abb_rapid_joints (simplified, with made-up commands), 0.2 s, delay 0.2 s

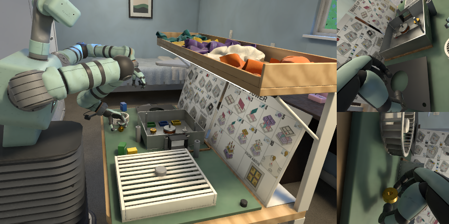R joints 119 3 -107 114 102 -126 141, 378 36 24, 35 -60 -72, 86 50 0, 21, tips 13 16 90, 13 63 92, 5 37 62. L joints 57 93 -38 114 122 -63 3, 498 285 145, 1 0 -100, -64 77 0, 19, tips 14 -17 90, 14 -61 92, 5 -36 62. Torso joints 158. Base. Camera 296 -978 521, 27 89 -37, 96 -27 4
T_ROB_R: MoveAbsJ [119.5,2.7,-107.2,113.7,101.5,-125.8,141.1], v10, fine, tool0;
T_ROB_R: g_MoveTo 20.7;
T_ROB_R: Set_thumb [13.1,16.4,90.4];
T_ROB_R: Set_index [13.4,62.8,92.0];
T_ROB_R: Set_middle [5.4,36.7,62.1];
T_ROB_L: MoveAbsJ [57.1,92.5,-37.8,114.2,121.7,-63.2,2.7], v10, fine, tool0;
T_ROB_L: g_MoveTo 19.0;
T_ROB_L: Set_thumb [13.7,-17.2,90.3];
T_ROB_L: Set_index [13.7,-61.3,91.6];
T_ROB_L: Set_middle [5.3,-36.4,62.1];
Set_torso [158.4];
Set_base [0.0,0.0,0.0];

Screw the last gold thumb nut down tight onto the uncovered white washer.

T_ROB_R: MoveAbsJ [119.3,2.8,-107.5,113.8,101.2,-125.7,141.3], v10, fine, tool0;
T_ROB_R: g_MoveTo 11.9;
T_ROB_R: Set_thumb [14.1,21.4,90.4];
T_ROB_R: Set_index [14.1,54.2,91.3];
T_ROB_R: Set_middle [5.4,36.9,61.4];
T_ROB_L: g_MoveTo 19.4;
T_ROB_L: Set_thumb [13.8,-17.2,90.3];
T_ROB_L: Set_index [13.3,-61.3,91.6];
T_ROB_L: Set_middle [5.3,-36.5,61.8];
Set_base [0.0,0.1,0.0];
